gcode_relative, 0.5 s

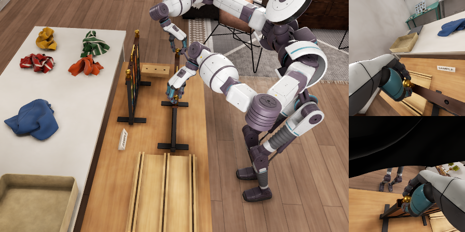R 627 -221 396, 0 -1 -100, -84 55 -1, 18, tips 21 38 153, 34 76 154, 9 77 154. L 686 216 397, 0 0 -100, -79 -62 0, 19, tips 21 -37 153, 33 -77 154, 9 -76 153. Base. Camera 884 1495 1453, -11 -73 -67, -99 11 4

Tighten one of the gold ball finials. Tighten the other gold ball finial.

T1 G91 G1 X-0.6 Y-1.2 Z-1.0 A-0.2 B-0.1 C-49.8 S2.7
T1 M100 (thumb) 0.6 7.0 -2.5
T1 M100 (index) -0.8 -3.1 -1.3
T1 M100 (middle) -0.4 -2.9 0.3
T2 G91 G1 X1.5 Y1.1 Z-0.8 A-0.1 B0.5 C-48.5 S3.6
T2 M100 (index) 0.2 1.0 -0.7
